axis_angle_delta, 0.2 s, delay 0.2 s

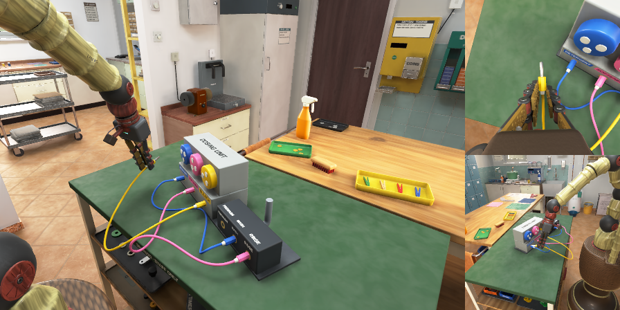R 431 340 115, 26 18 -95, 41 -91 -6, 15. Base. Camera 130 -455 531, 58 69 -43, 76 -64 1

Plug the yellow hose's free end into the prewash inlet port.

position: -1.8 -9.0 4.5; rotation: 0.58 -0.69 -0.43 21.2; gripper: 0.0
